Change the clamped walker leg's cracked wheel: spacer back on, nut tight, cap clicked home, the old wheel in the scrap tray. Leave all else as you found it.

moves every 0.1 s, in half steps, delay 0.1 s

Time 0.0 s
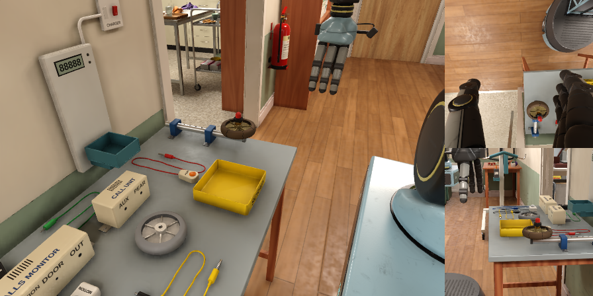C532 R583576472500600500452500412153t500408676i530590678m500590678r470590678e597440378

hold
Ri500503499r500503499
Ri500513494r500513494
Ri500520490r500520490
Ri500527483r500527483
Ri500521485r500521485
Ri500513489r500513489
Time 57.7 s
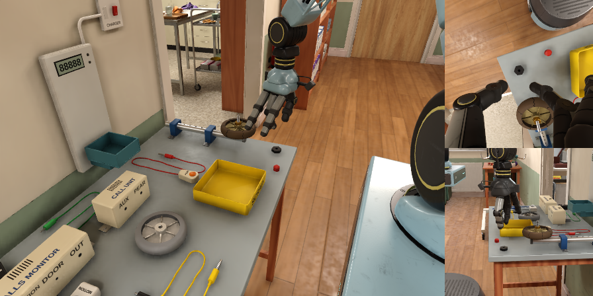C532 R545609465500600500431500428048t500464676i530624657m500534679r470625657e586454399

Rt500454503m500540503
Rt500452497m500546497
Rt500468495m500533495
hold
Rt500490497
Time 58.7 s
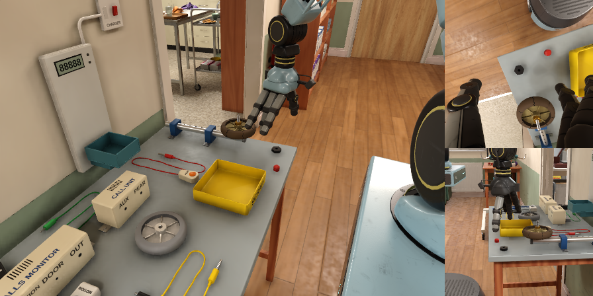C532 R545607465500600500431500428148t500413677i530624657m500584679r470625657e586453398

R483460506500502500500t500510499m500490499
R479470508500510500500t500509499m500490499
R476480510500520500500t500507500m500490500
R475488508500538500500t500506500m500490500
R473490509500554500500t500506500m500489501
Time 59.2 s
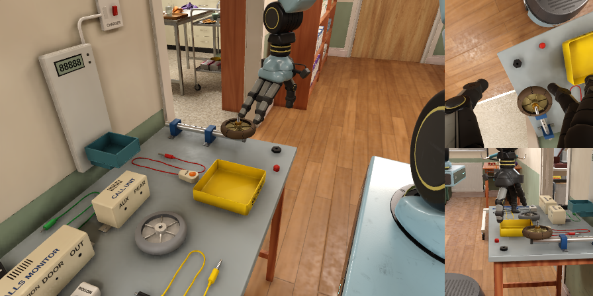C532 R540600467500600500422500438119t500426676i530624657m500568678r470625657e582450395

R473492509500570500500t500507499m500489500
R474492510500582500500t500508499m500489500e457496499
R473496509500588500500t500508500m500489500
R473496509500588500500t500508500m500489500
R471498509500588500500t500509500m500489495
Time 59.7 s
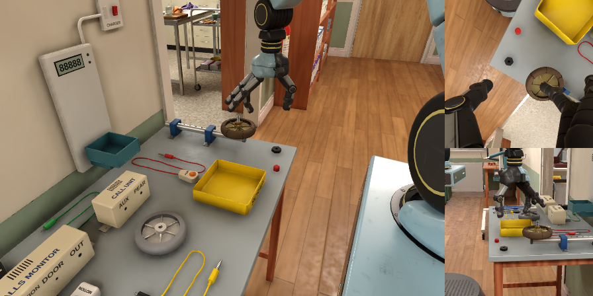C532 R534598469500600500400500502092t500436676i530624657m500551678r470625657e571449395

R471498509502588499500t500509500m500488490
R473500509501588497500t500510500m500489486
R471498509500588500500t500509500m500490487
R471498509500588500500t500509497m500491492
R474500510500588500500t500510492m500496497
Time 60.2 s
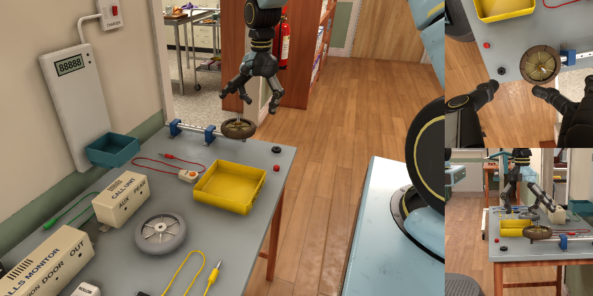C532 R527598472500600499430500572060t500449675i530625657m500532661r470625657e557450393

R471502509502588499500t500511487m500497499
R471502509502588499500t500511485m500496500
R473502509502588499500t500510489
R473502509500588500500t500509494e454512496
R471504509500582500500t500503501m500499499e456514497
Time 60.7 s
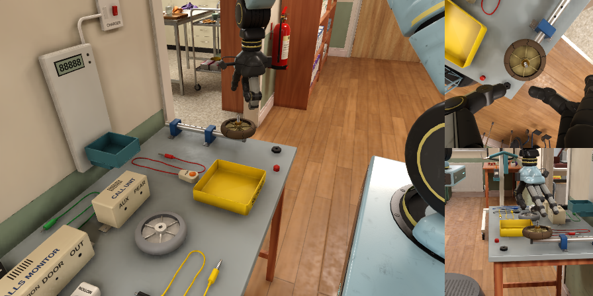C532 R520599474500600500500500600038t500467657i530625657m500527660r470625657e544452392

R473506509500574500500t500498504i500498503m500493497r500498501e457514499
R473510509502560499500t500494502i500500501m500499500r500500499e460514500
R476512510502544499500t500499499m500501501r500501499
R479520508500524500500t500502498
R485528505500510500500
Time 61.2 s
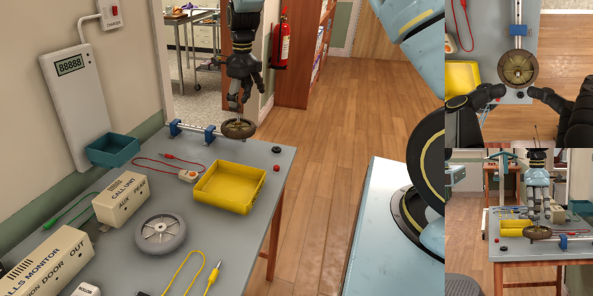C532 R513601476500600500546500589037t500465659i530623658m500526660r470625656e535456392

R492540502
R497546499t500504499i500502498
R502546499
R500538500
R500532500t500502500i500503497
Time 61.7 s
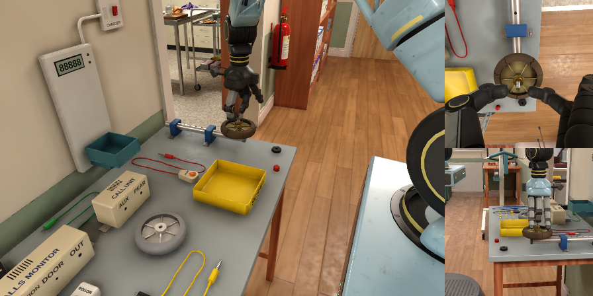C532 R512612476500600500547500588034t500470658i530622659m500526660r470625657e533461397

R500528500
R500524500
R500514500
hold
R500502500
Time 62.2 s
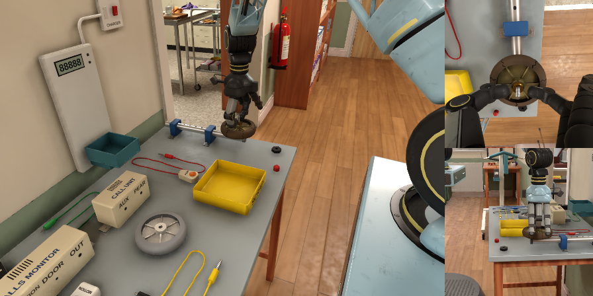C532 R512617476500600500546500589033t500471658i530622659m500526660r470625657e532464399

hold
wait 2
Rt500503500i500502498m500496500
Rt500505500m500495500
Rm500495500
Rt500504500i500503497m500495500
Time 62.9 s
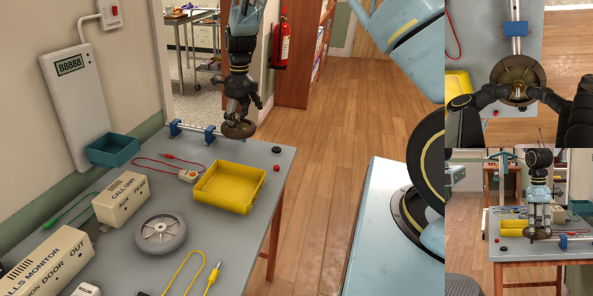C532 R512617476500600500546500589025t500474658i530621660m500522660r470625657e532464399

Rt500503500m500495500
Rt500503500m500495500
Rt500504500m500495500
Rt500504500m500495500
Rt500500499m500499499
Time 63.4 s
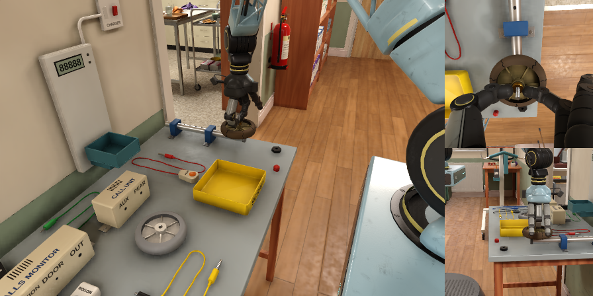C532 R512617476500600500546500589015t500478659i530621661m500516661r470625657e532464399

Rt500501498i500503497m500497498r500498502
Rt500502498i500499500m500495497r500494505
Ri500498502m500496498r500493506
R500496500t500503499i500498501m500495498r500493506
R500488500t500504499i500499501m500494498r500492506
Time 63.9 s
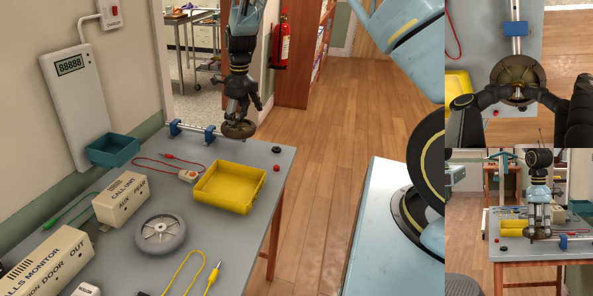C532 R512617476500600500546500589014t500478658i530616665m500515660r470619662e532464399

R500482500t500504498i500497502m500493497r500493505
R500478500t500505498i500498502m500492497r500494504
R500470500t500506497i500496502m500492496r500492505
R500456500i500496503r500492505
R505448496500502500500m500492496r500492505
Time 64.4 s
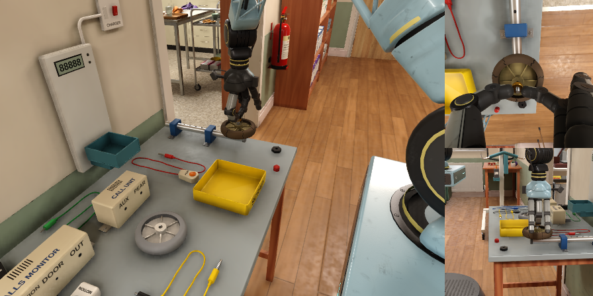C532 R512610476500600500546500589013t500478658i530608670m500514660r470607671e533460396

R511452490500506500500i500501499r500493504
R524460477500522500500
R543470461500548500500
R562480445500570500500i500496502r500497501
R573490436497580499500
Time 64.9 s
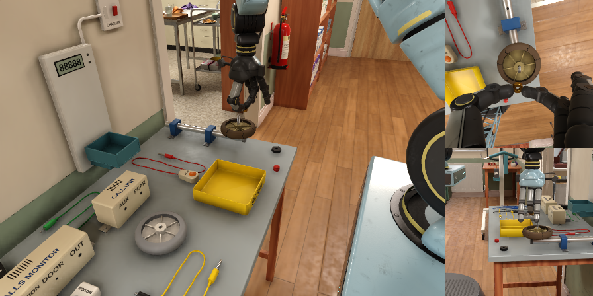C532 R520601469500600501570500571013t500478658i530607670m500514660r470599675e535452387

R578504431497578499500i500494503r500497501
R576516432499570498500i500494503r500497501
R568536438499550498500
R556554451499526498500i500495502
R540580467
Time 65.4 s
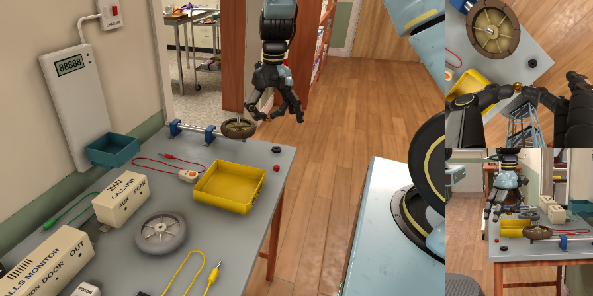C532 R538607454500600500596500528013t500478658i530599674m500514660r470595676e536447383

R523598482i500496502
R509608491
R501604497
R500588500
R500568500
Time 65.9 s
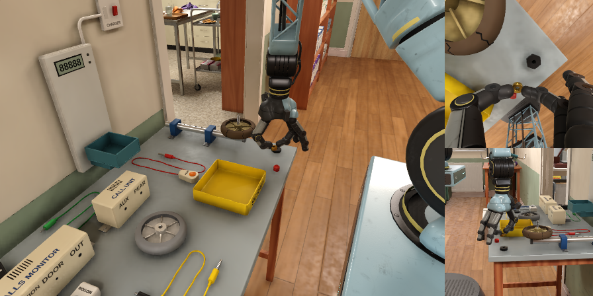C532 R541632452501600499596500528013t500478658i530595676m500514660r470595676e535461398

R500546500
R499530498
R499518498
hold
hold
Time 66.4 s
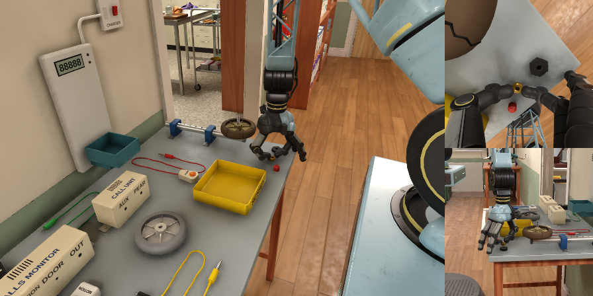C532 R541638452502600501596497528013t500478658i530598675m500514660r470595676e533465401

hold
R502506499496500506500
hold
hold
Rt500504498m500494497
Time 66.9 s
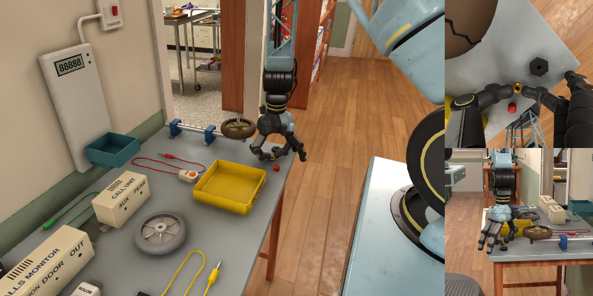C532 R541638452502600502596497528013t500478658i530598675m500514660r470595676e533465401

Rt500501499i500499500m500498499
Rt500499500i500499500m500501500
Ri500500501
Rt500499500i500499501m500502500
Rt500498500i500498501m500502500
Rt500496500m500504500
Rt500494500i500506497m500508500r500510495
